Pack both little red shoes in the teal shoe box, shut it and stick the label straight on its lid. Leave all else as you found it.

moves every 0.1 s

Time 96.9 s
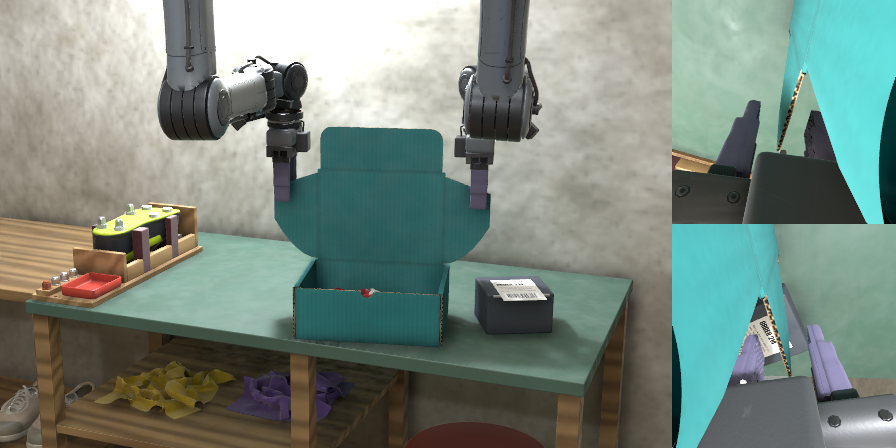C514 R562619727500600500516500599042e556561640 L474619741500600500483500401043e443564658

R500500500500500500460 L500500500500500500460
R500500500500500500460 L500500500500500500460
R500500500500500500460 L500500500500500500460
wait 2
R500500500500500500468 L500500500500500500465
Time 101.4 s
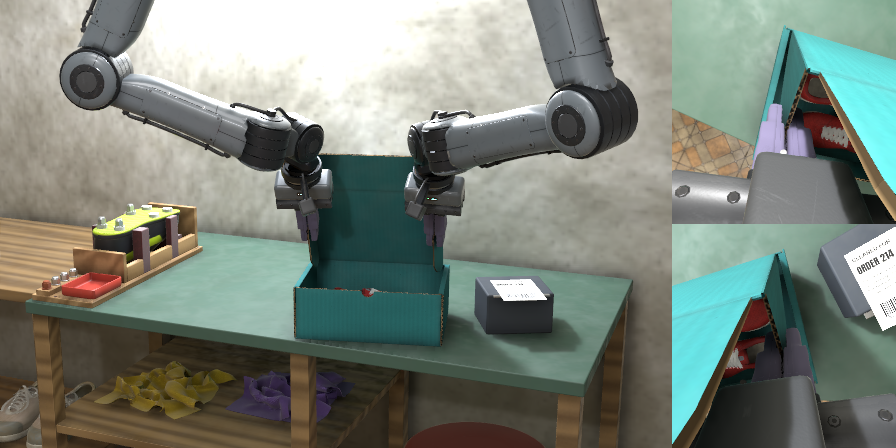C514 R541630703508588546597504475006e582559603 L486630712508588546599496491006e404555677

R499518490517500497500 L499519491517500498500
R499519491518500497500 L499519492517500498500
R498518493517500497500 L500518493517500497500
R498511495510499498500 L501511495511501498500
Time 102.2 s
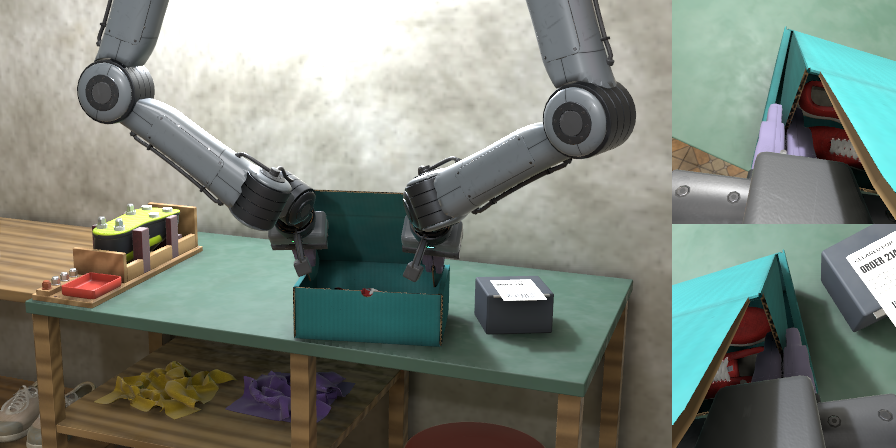C514 R540639698512568572597506477006e580559599 L485639708512568572599494489006e412559669

hold
hold
hold
hold
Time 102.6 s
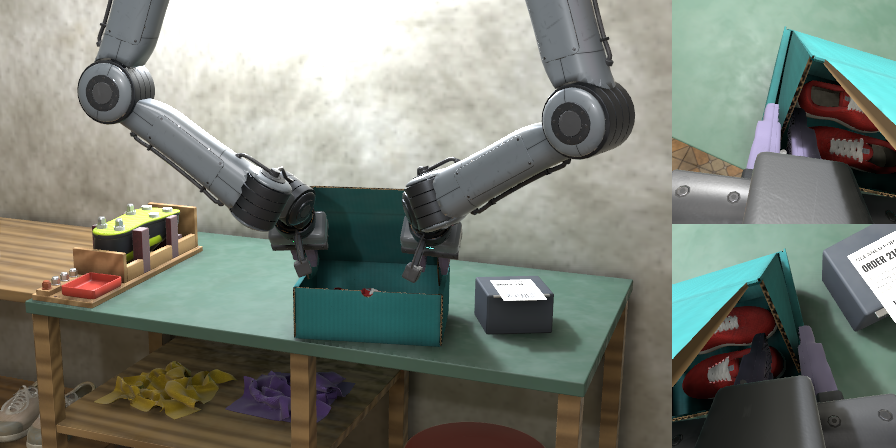C514 R540640698512568572597506478028e579559599 L485639707512568573599494489019e412559669

hold
R501498499 L500498499
R498485485 L497486485e493497480
R494472470500499500500e512490480 L493474471499500500492e485493462
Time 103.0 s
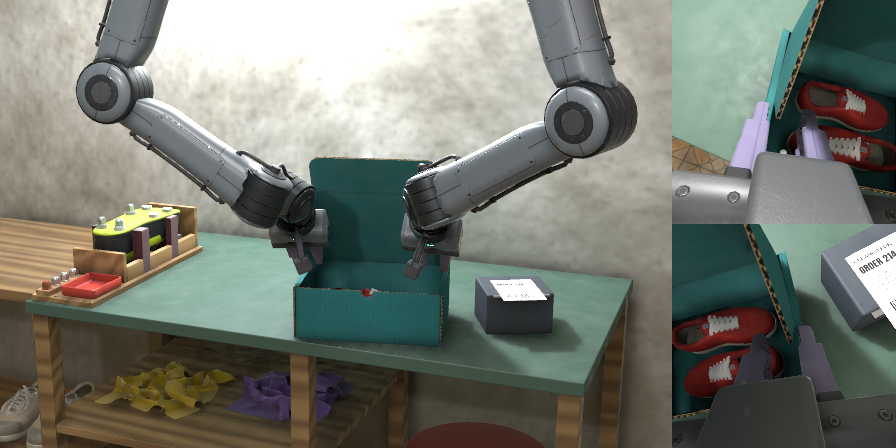C514 R540637696512568572597507478028e581558597 L485637706512568573599494489028e411559665

R482469471500493498500 L478487479496499498500e471486470
R472471487500486496503 L463507503494499495484e459479497
R465471497500483495500 L454516517492500494500e455475519
R465471495499482495504 L456518516491500494490e457472526
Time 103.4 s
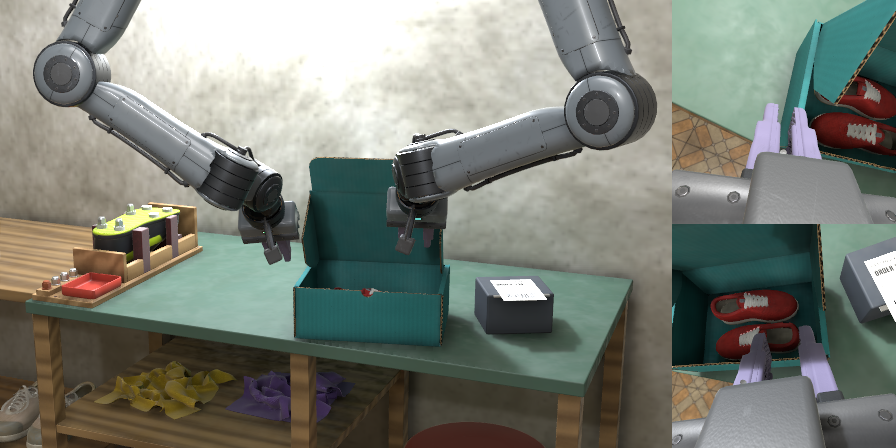C514 R529623688502568573600502495028e585555593 L471637703516573566599487491012e395550662

R466473491498482495500 L464516514491500494500e466474526
R466473492499482496500 L473514517491500494495e473476526
R466473493500482496500 L485511522490501494500
R466473493499482495503 L496508524489503494500
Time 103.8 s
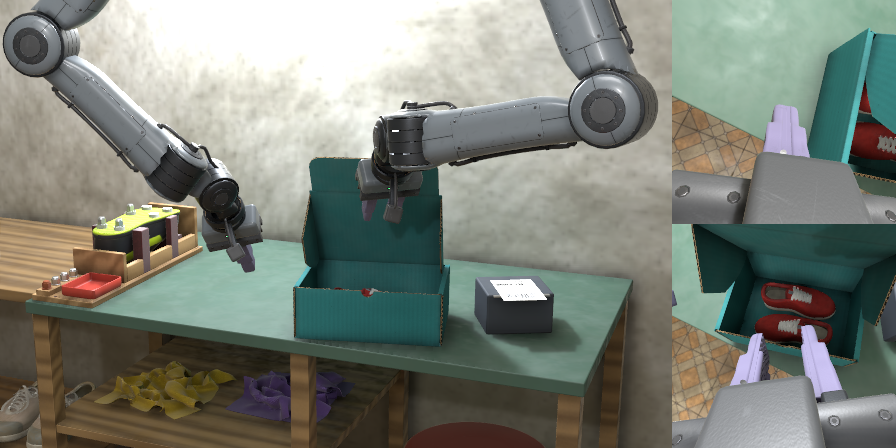C514 R515612684489570571598496520032e586555593 L459643709522579557597478493000e383540673

R467473493499483495500 L506506525488505493500
R468474494499483496500 L513504527487507493500
R471475495499482496500 L520502529486509493500
R473476496499482496503 L527500530486509493500
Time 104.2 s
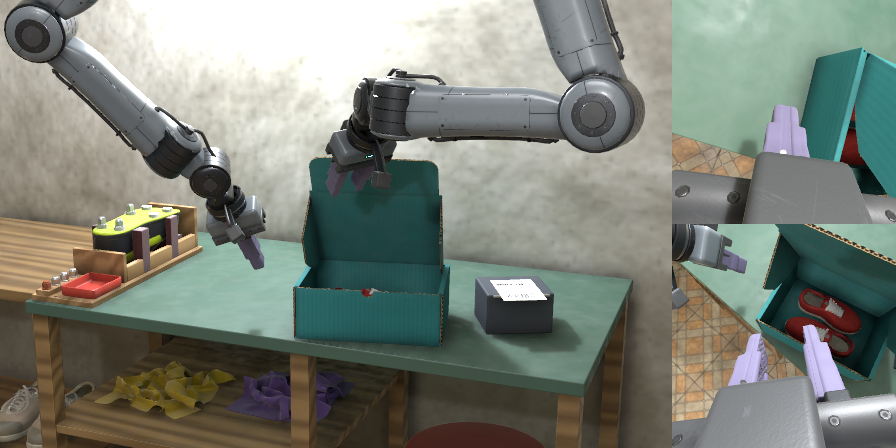C514 R499599681474573564586488549035e583557596 L464645723536586536593465489000e381536686

R475478498499482496500 L532499532486509493500
R479481500499482495500e499505520 L536498532486509493500
R482482503500483495500 L538497533486509493500
R486484505501483495500 L538497533486509493500e539511536
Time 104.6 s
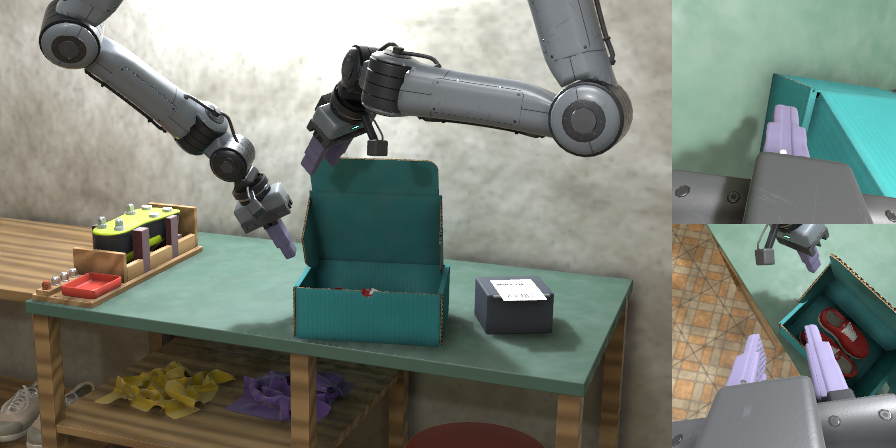C514 R489590681463576554569483570038e581560604 L479645737549587513587453486000e391540698

R491487508504484494500 L538497533486508493500
R497489513507485494500 L537496532486508494500
R502493519508485494500 L524496519491506496500
R508497522508485493500
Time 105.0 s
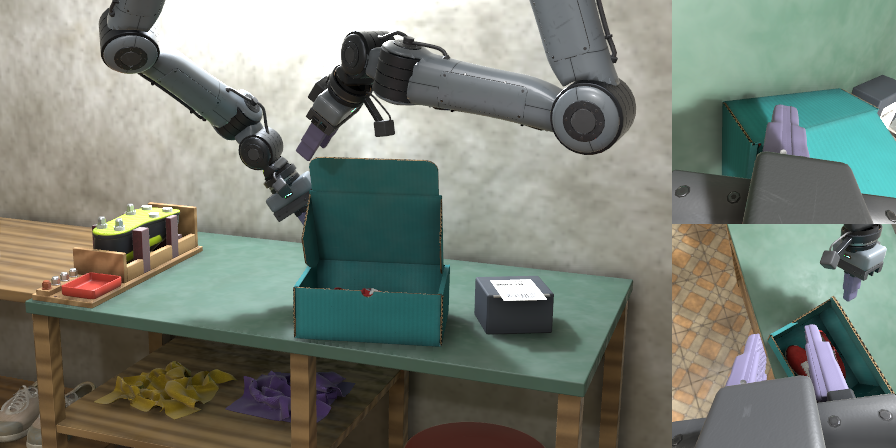C514 R488585687458575552548470582038e584559610 L494643750557582492581443486000e410543712

R512501523507484493500
R516503526507484493500 L500501499500500500500
R519504528508485493500
R518503527507486494500
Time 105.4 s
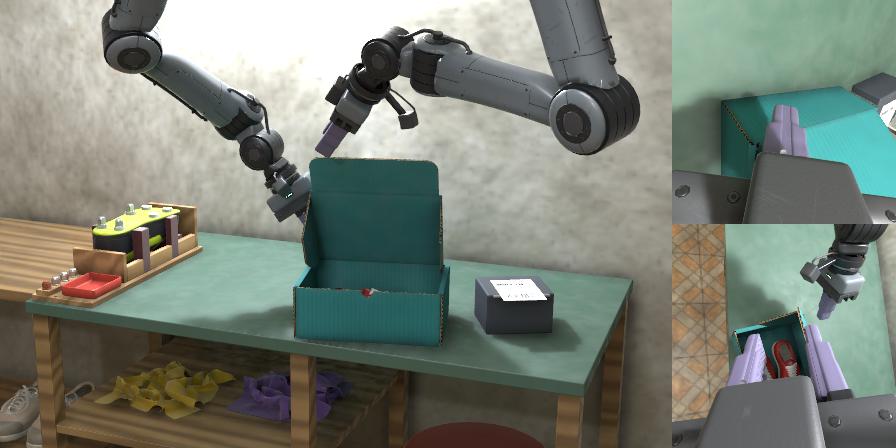C514 R494586699455574550523455586038e584559611 L493643749556582491581443486000e411543713

R511502516504491496500 L499500500
R503501505501496499500
hold
hold
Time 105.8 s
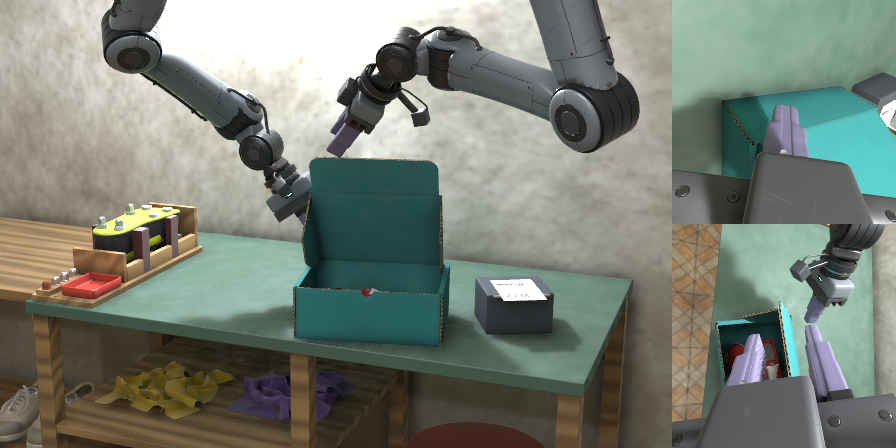C514 R497586703453573549514452586038e585559615 L493643749556582491581443486000e411543713

R501507505 L511516494
R501514509 L520530487
R503516509499500500500 L519527484
R502516510 L509517488
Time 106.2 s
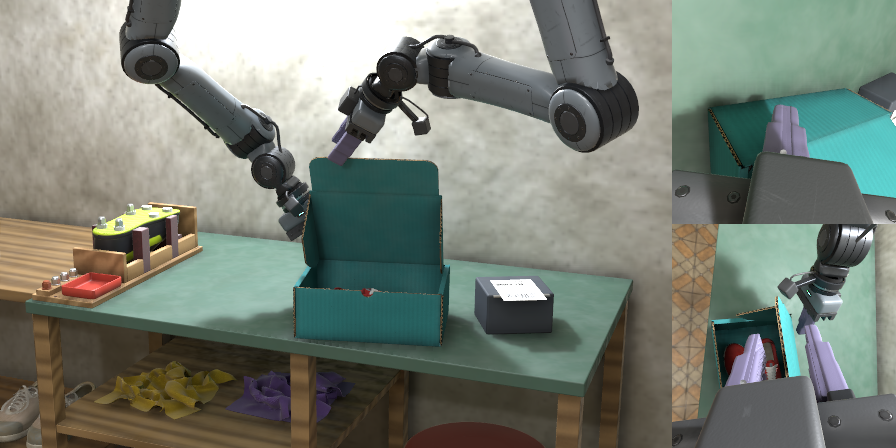C514 R498591706453574549514452587038e585559616 L499651745557582490581443486000e419547711

R500515511 L502508491
R501514508 L500502491
R501509504 L499500494
hold
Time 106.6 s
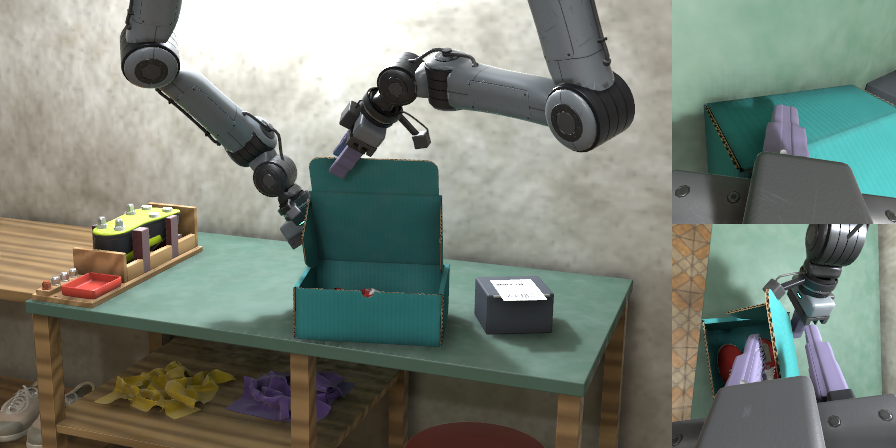C514 R498597710453574548514452587038e584559618 L500655741556582491581443486000e419549709

L500500500
R501500500500501500462
hold
R500500499
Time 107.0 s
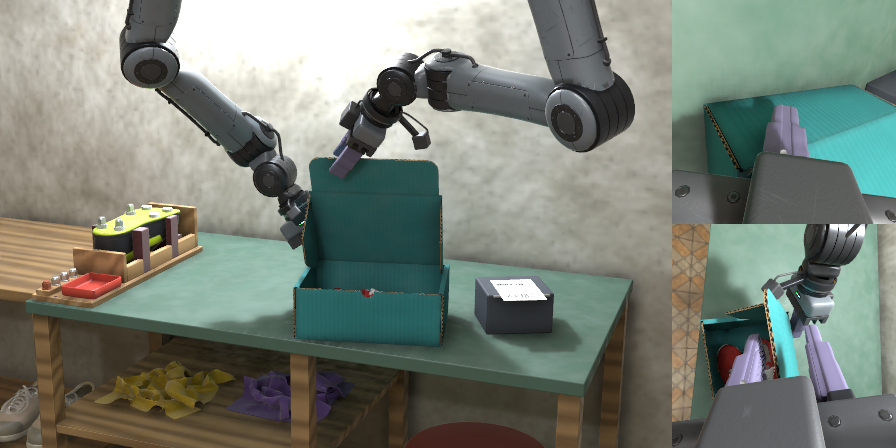C514 R498597710453574549515452587038e584559618 L500655741556582491581443486000e419549709

hold
hold
hold
hold
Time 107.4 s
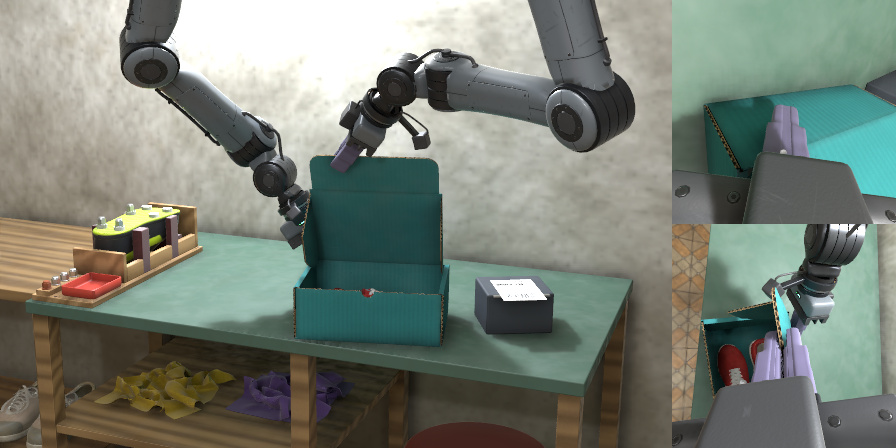C514 R498597710453574549515452587007e584559618 L500655741556582491581443486000e419549709

hold
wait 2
R498502498507499499500
R498504495515499498500
R499505492517500497500
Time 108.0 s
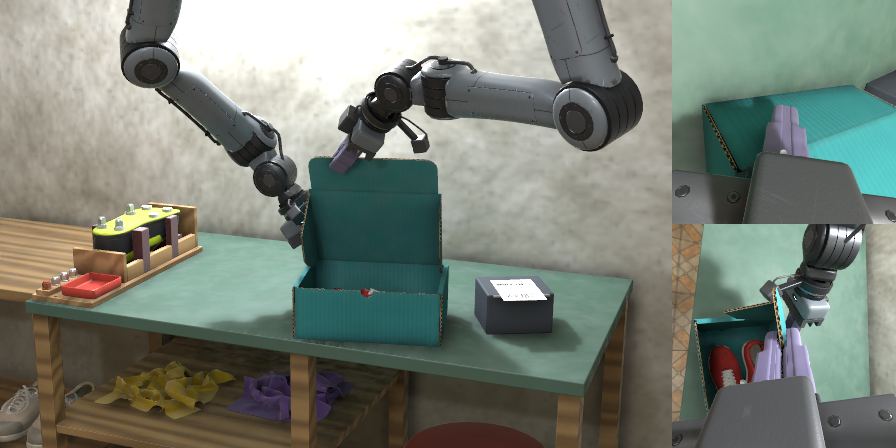C514 R498598709453570553514446583006e587558614 L500654741556582491581443486000e419549709

R499506493518501497500
R499506494518501497500
R500507495518501497500
R500508496518501497500
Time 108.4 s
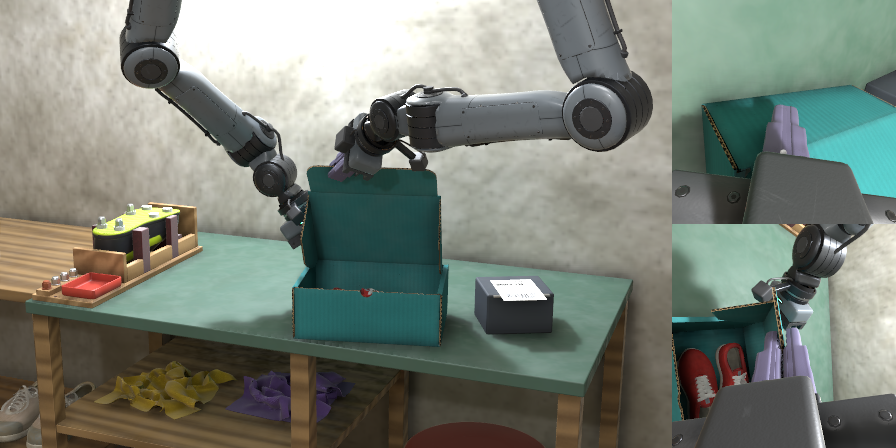C514 R497600705457554572511424564007e587558606 L500654741556582491581443486000e419549709

R500508497518501497500
R501509498518500497500
R501509499518500497500
R500510500517501497500
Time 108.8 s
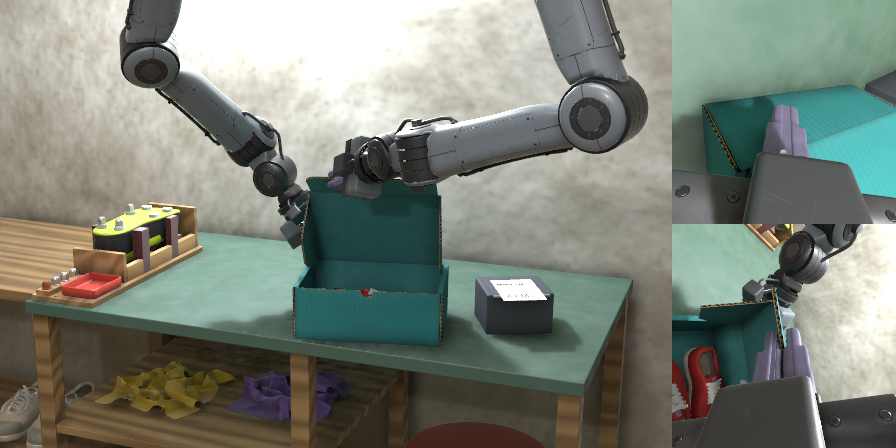C514 R497603703458534584507409541007e584558602 L500654741556582491581443486000e419549709

R500510500517501497500
R500510501517500497500
R500510501517500497500
R500510501517500497500
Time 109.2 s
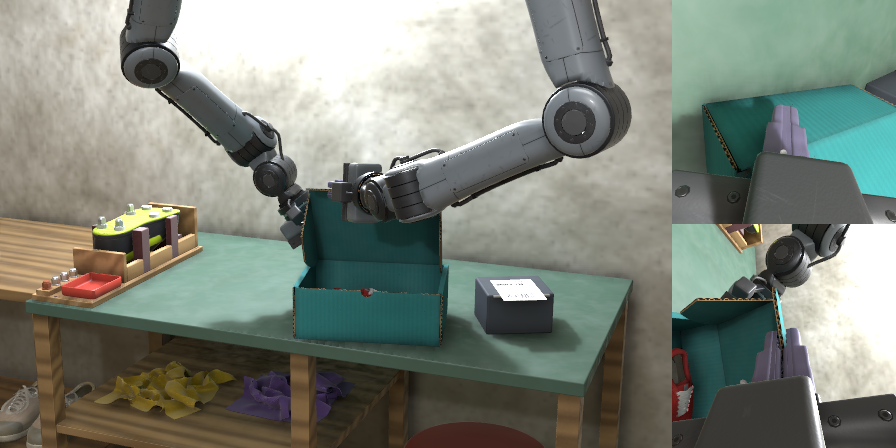C514 R497607702460513591502401515006e579560602 L500654741556582491581443486000e419549709

R500510502517500497500
R501509503517500497500
R501509503517500497500
R501509504517500497500
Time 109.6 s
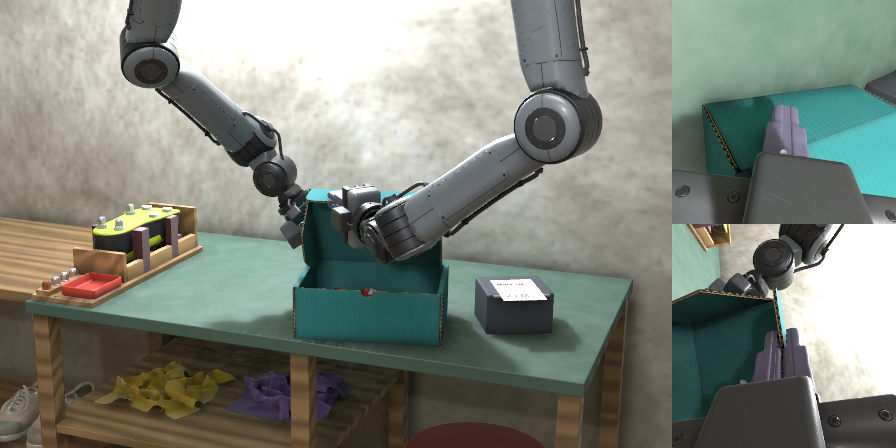C514 R497611703460491591498401489006e569563606 L500654741556582491581443486000e419549709

R501509505517500497500
R501509505517501497500
R501508504516500498530
R500505502509500499500
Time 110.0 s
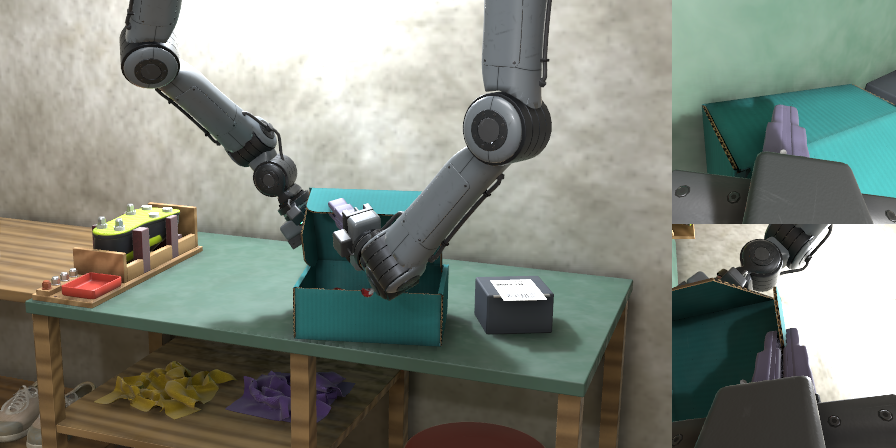C514 R497614704459469586494407464006e553564614 L500654741556582491581443486000e419549709

R500502502
R500501501500500500500
hold
hold
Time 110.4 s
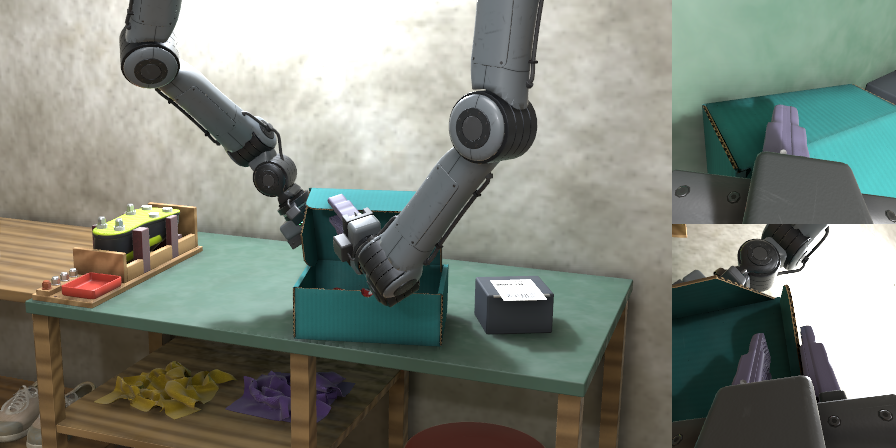C514 R497615704459467585493408461037e551564615 L500655741556582491581443486000e418549709

hold
hold
R500501500499500500500
R500506501493500501500
R500511501486500503500
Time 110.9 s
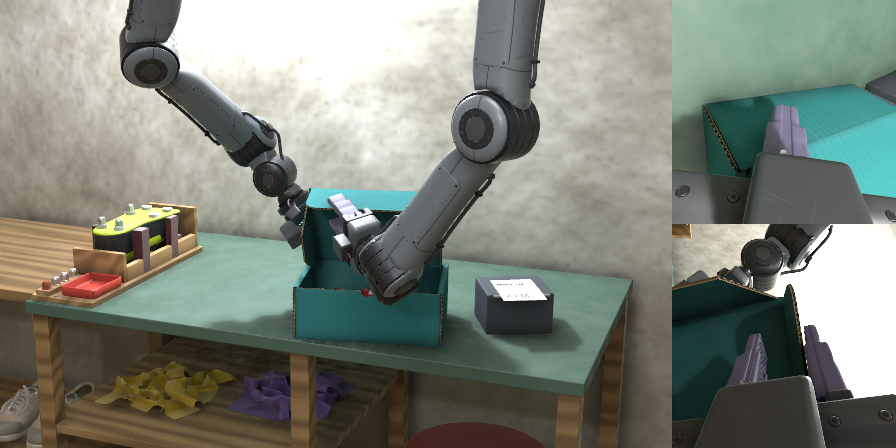C514 R497616704459471587494406466037e552564614 L500655741556582491581443486000e419549709

R500513500483500503500
R500513499483500503500
R500511498483500503500
R500510497482500503500
